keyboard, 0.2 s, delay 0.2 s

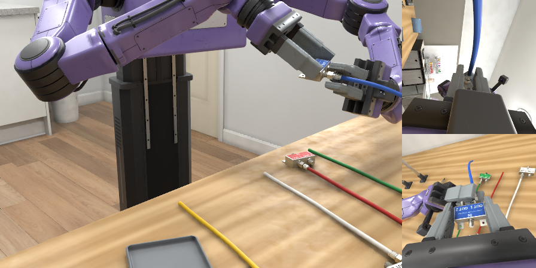R 196 144 768, 75 58 -33, -51 17 -84, 54. L 223 163 742, -72 -35 -60, 24 -94 26, 21. Camera 362, 0 33 94, 100 1 0

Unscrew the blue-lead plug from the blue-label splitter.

R> d1 f2 w2 k7 q1 j4 x10 L> i3 l1 x21
